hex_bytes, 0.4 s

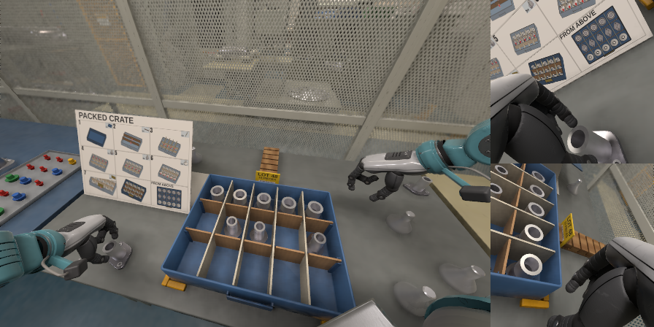R 304 332 270, 0 100 0, -73 0 69, 21, tips 16 22 124, 16 71 126, 6 44 74. L -342 428 172, 0 100 0, 17 0 -99, 25, tips 15 -19 124, 15 -74 125, 6 -43 75. Base. Head -18 41. Camera 1350, 0 66 75, 100 0 0

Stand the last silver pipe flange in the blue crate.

800800800800800800BFC7F37DE8007F482F800800800800800801813800800800C668097D77FD803835800800800800800800800800800
